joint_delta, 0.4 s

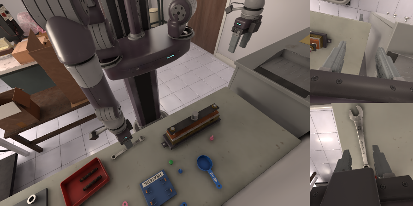R joints 17 23 56 100 8 2 -122, 316 -264 884, -1 1 -100, 99 13 0, 45. L joints 37 -4 28 122 0 34 -37, 270 349 1092, -1 -1 -100, -1 100 -1, 60. Torso joints 810. Base. Camera 632 -238 1436, -60 25 -76, 48 87 -9

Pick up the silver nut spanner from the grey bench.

R496510511484503496498478 B500500500
